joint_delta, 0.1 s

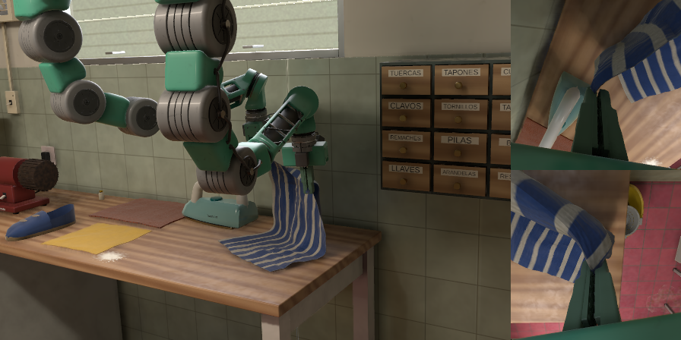R joints -10 -9 36 83 132 129 123, 468 -155 176, 12 0 -99, 35 -94 4, 3. L joints -14 18 40 46 138 120 82, 593 98 215, 12 0 -99, -94 -33 -11, 2. Torso joints 511. Base. Camera -844 -1056 579, 76 62 -20, 63 -78 -5

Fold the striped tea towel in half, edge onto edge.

R499510452478542437547498 L506499456491533451528498 B500500500
